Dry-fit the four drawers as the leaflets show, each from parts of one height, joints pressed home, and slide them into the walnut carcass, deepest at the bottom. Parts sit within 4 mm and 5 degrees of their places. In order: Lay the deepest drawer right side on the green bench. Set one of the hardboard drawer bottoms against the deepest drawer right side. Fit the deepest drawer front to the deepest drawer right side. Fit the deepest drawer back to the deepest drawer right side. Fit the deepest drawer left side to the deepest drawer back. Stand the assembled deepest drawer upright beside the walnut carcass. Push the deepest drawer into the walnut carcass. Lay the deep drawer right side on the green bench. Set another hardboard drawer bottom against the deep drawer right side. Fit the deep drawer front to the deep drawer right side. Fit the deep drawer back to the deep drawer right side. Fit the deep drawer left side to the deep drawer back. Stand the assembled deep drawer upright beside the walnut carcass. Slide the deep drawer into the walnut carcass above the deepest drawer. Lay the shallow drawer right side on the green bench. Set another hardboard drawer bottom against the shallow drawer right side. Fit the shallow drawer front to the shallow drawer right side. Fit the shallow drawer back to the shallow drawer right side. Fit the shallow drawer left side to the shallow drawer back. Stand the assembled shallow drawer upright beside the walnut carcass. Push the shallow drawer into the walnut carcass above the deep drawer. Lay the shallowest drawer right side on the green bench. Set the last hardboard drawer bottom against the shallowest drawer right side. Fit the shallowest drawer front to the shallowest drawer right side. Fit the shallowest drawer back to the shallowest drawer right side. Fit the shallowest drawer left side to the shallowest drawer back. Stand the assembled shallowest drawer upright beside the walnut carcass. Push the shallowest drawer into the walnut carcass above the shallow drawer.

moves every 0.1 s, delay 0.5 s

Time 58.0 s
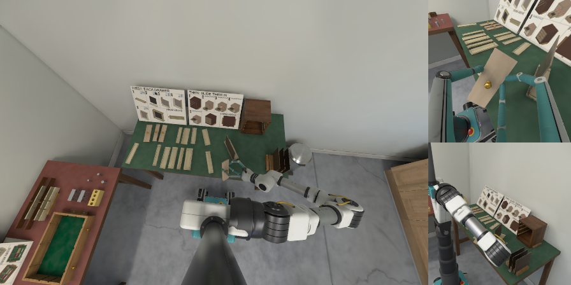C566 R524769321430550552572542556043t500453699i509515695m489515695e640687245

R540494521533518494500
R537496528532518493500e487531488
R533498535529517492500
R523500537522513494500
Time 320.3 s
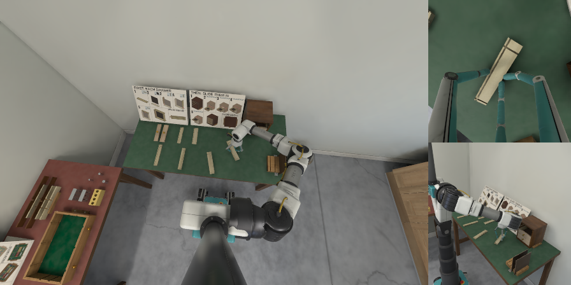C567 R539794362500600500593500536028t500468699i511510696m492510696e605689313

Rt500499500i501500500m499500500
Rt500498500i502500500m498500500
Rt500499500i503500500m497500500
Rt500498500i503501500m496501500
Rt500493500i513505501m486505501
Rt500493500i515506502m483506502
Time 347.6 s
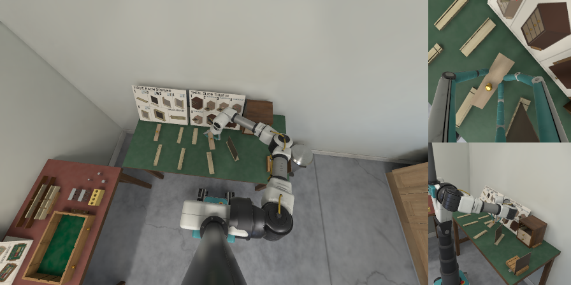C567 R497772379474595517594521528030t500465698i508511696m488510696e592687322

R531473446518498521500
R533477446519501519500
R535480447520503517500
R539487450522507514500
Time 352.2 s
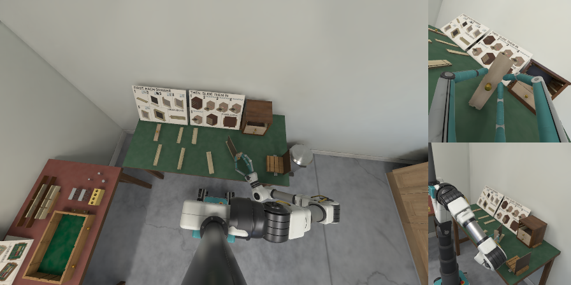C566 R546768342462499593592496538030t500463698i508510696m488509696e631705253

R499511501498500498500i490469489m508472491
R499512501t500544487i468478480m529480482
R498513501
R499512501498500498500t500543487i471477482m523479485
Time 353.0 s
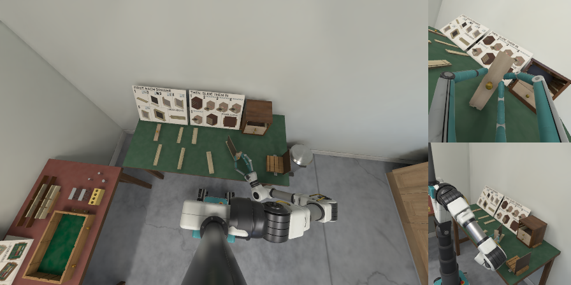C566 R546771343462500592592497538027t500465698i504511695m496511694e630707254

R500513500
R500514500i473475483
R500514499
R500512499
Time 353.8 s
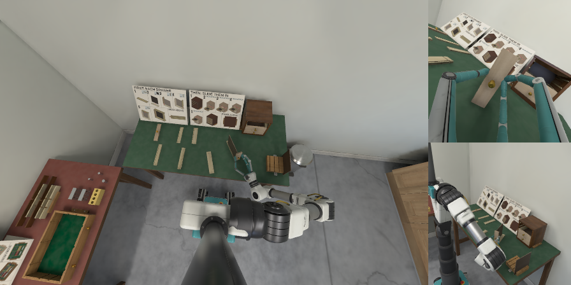C566 R546774344462499592592498538028t500466698i507513695m500513693e629709255

hold
hold
hold
R499499500500500500500
hold
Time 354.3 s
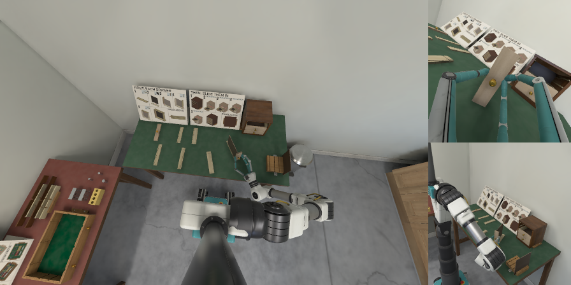C566 R546775344462499592592498538028t500466698i507513696m500513693e629709255

Ri473475482m517477487
hold
Rm516477487
Ri474475482
Ri475475483m515477488
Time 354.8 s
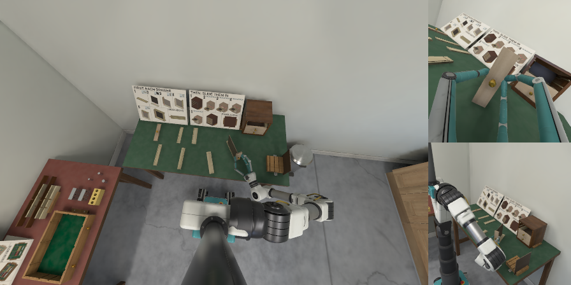C566 R545774344462499592592499538028t500466698i507513695m500513693e628709254

R499499499
hold
R499499499499500497500i474475483m516477488e502498491
R499499499498500497500m517477488e502500485
R499499499e501502480
Re499504480
R499500499t500531491i479481488m515485491e498505482
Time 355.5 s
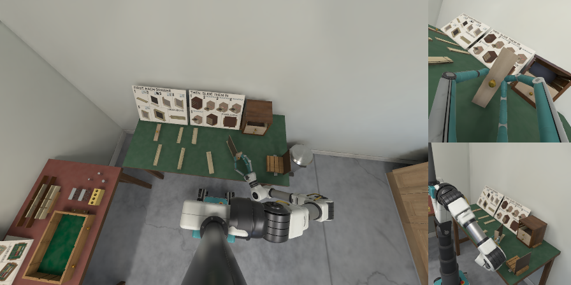C566 R545774343462499592592499538028t500466698i506513695m499513692e628709254

R499505499t500511498i493493497m504494498e496506488
R500510499t500499500i501500500m499500500
R500511498500500499500t500499500i501500500m499500500
Rt500498500i500500499m498500500
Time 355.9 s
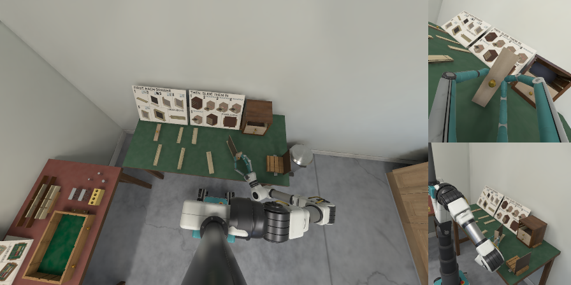C566 R545774343462501592592497538028t500466698i506513695m499513693e629710249

Rt500499500i501500500m498501500
Rt500495500i507502501m492503502
Rt500491501i519505503m479505505
Rt500493501i520505503m477504505
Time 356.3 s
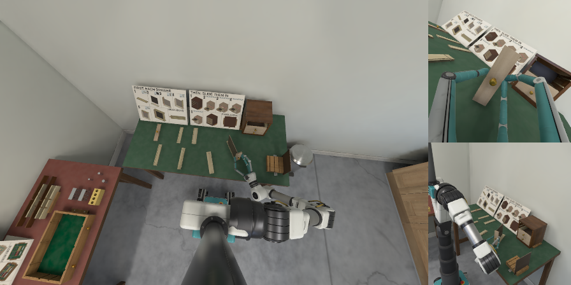C566 R545777343462501592592497538032t500464698i509514696m498514693e627712246

Rt500499501i514503502m482502503
Rt500503500i506500501m491501501
Rt500504500m495500501
R499497499t500504500i501500500
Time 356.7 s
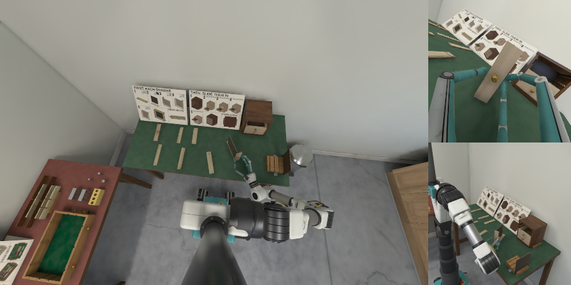C566 R546778343462501592592497538046t500458699i518517697m487517696e627712246

R502487492501500501500t500504500i501500500
R504476483501500502500t500503500
R504467469499499504500
R502463459495497506500
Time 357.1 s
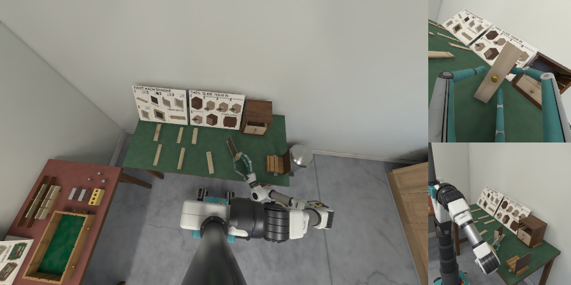C566 R545778343462501592592497538064t500458699i532519699m469519699e627712246

R495458455490494509500
R487453459486491510500
R476452470480486511500
R467453482476482509500
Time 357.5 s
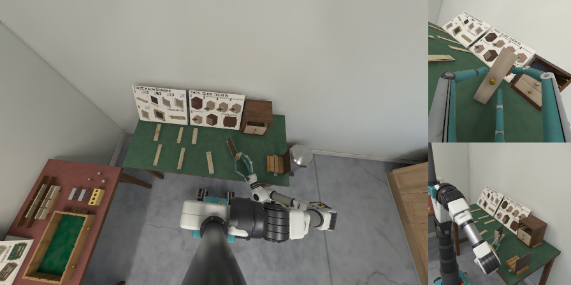C566 R547771338461501592592498539063t500462699i532519699m468519699e630708243

R459462499474479506500
R455472513474477502500
R457485525475479498500
R461495533478483494500
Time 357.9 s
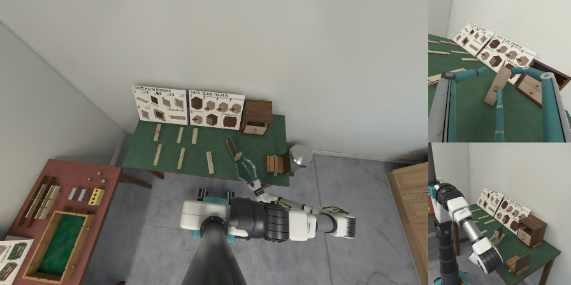C566 R543758325453510587588515546063t500462699i532519699m468519699e639690238

R462502538480486491500
R462507540481489488500
R460509543481491486500
R460511546480495484500
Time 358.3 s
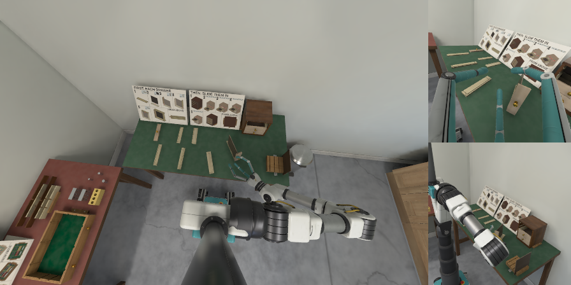C566 R528749326432531567573535558063t500462699i533519699m468519699e643679242

R461514550479498481500
R462516551478502479500e447531591
R462518552478506476500
R462519551478510474500
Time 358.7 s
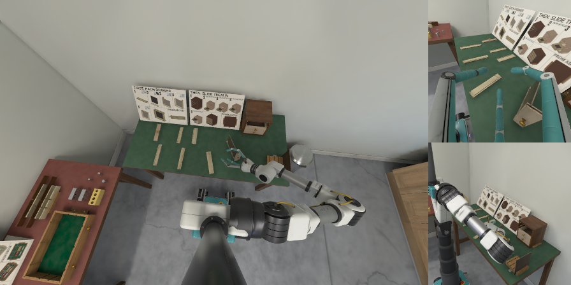C566 R515752338429552547569540560063t500462699i533519699m468519699e638690257

R462519550479514473500
R464517547479519473500
R466516544480522474500
R470515541480526475500
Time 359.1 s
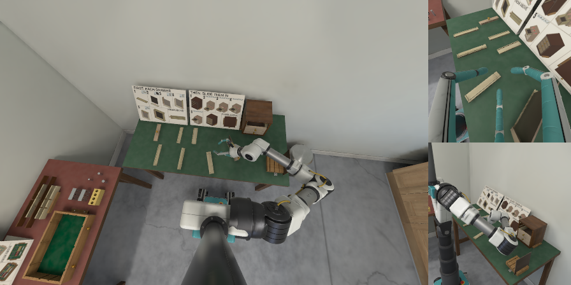C566 R504760354443576531578538550063t500462699i533519699m468519699e621702286

R476516539481527477500
R490522540485523482500
R506528543490517488500
R520533544
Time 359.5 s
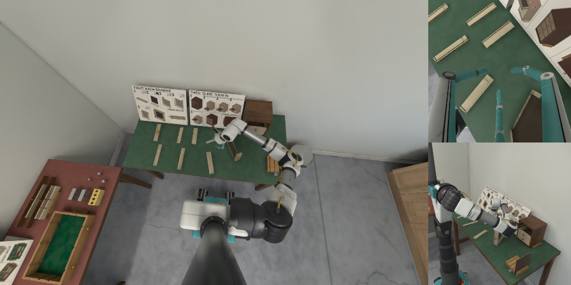C567 R494768369473595517594522526063t500462699i533519699m468519699e591702315

R526533543
R525529536
R519522527
R511512515
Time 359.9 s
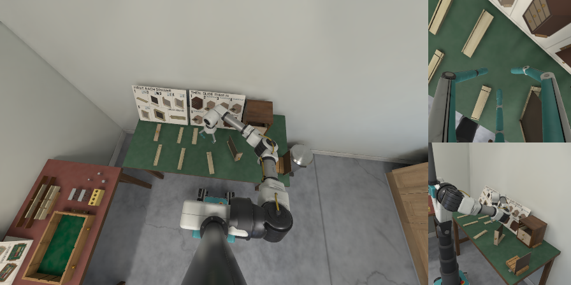C567 R492775382498600501600502497063t500462699i533519699m468519699e565697327

R505505507
hold
hold
hold
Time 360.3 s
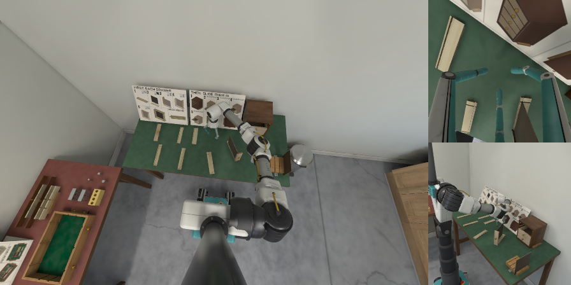C567 R500786395500600499600500493063t500462699i533519699m468519699e557696328

hold
B500505500
B500517500
B500532500
B500546501
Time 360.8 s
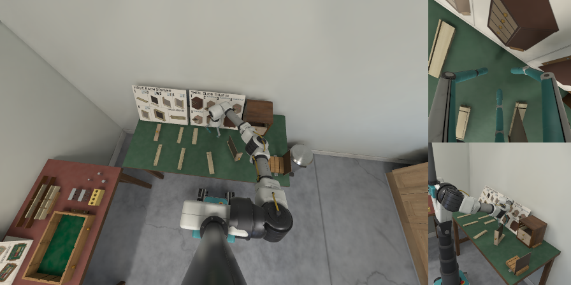C567 R501787397500600500600500493063t500462699i533519699m468519699e556696328

B500555501
B500557501
B499552501
R503499499 B499542501
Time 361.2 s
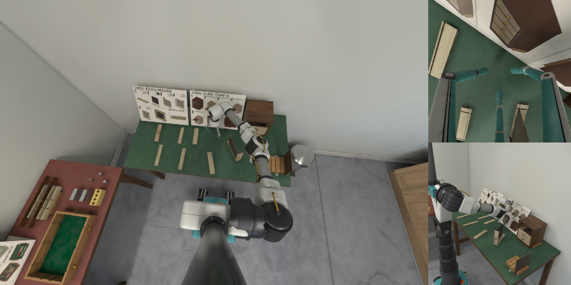C566 R497787398499600500600501493063t500462699i533519699m468519699e549696329

B500528501
B500511500
hold
hold
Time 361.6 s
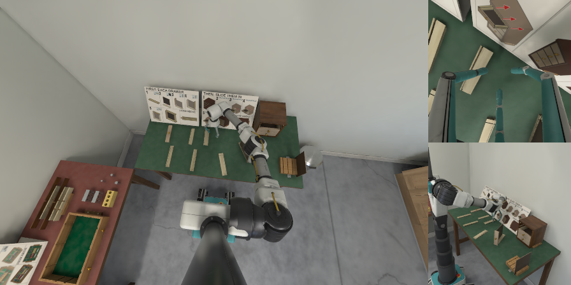C567 R500787397500600500600500494063t500462699i533519699m468519699e555696328

hold
hold
R494499499500500499500
hold
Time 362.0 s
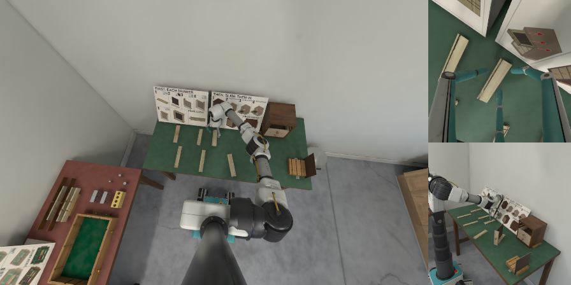C567 R506787397500600500600500493063t500462699i533519699m468519699e563697327

hold
hold
hold
hold
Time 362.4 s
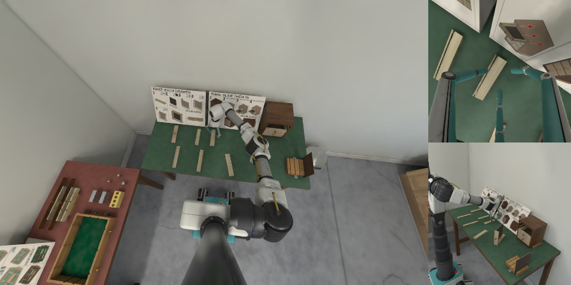C567 R501787397499600500600501493063t500462699i533519699m468519699e555696328

R499507499t500502500i498499500m502498500 B500500500
R498515499t500506499i492495499m508495499
R497520499t500501500i500500501m500500501
R497518499i502501500m497502500
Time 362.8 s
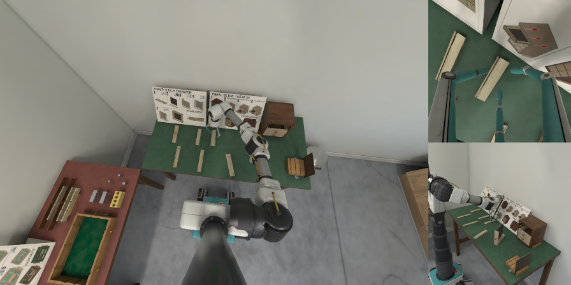C567 R501787397500600500600500493063t500462699i533519699m468519699e556696328

R499512499
R499505499501501500500m499501500
hold
hold
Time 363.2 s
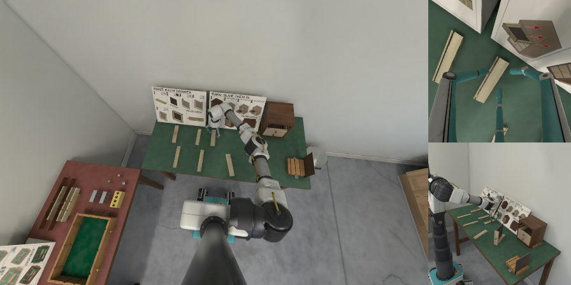C567 R501791397500600500600500493053t500466699i528516699m472516699e554698328

R499500499500500500500
hold
hold
hold
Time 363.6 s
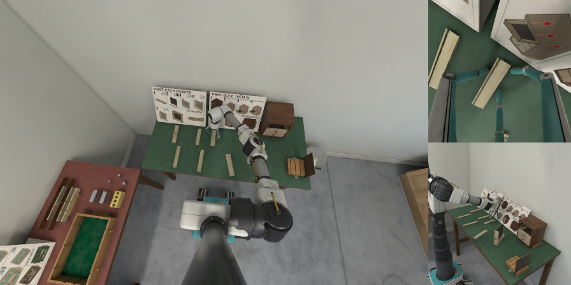C567 R501794397500600500600500493060t500464699i531518699m468519699e552699328

Rt500505500i496498500m504497500
hold
Rt500505500
Rt500505500i496498500m504497500
